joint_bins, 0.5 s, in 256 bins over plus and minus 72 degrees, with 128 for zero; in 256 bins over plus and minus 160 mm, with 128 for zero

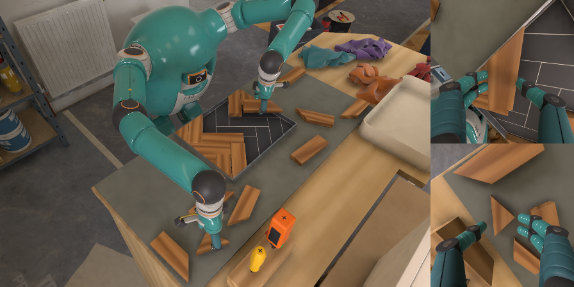R joints 118 66 -90 45 -74 92 28, 648 -420 72, -1 1 -100, -91 40 1, 53, tips 0 -36 145, 12 35 147, -12 34 146. L joints 138 50 -98 106 -59 87 33, 412 80 72, -19 19 -96, 69 -67 -26, 44, tips 0 31 145, 12 -30 147, -12 -30 147. Torso joints 378. Base. Camera 898 -661 841, -46 47 -76, 71 71 1

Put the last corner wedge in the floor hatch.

127 128 128 127 128 128 128 108 128 128 128 128 128 128 128 128 128 127 127 128 128 127 127 128 59 128 128 128 128 128 128 128 128 128 128 128 128 128
